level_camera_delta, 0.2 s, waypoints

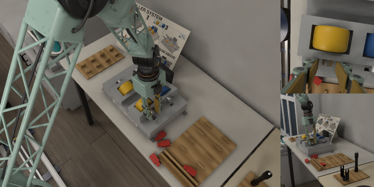R 85 978 570, 14 98 -15, 75 0 67, 44. Camera 1092, 2 82 57, 100 -2 0

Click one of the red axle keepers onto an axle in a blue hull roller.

R501490497
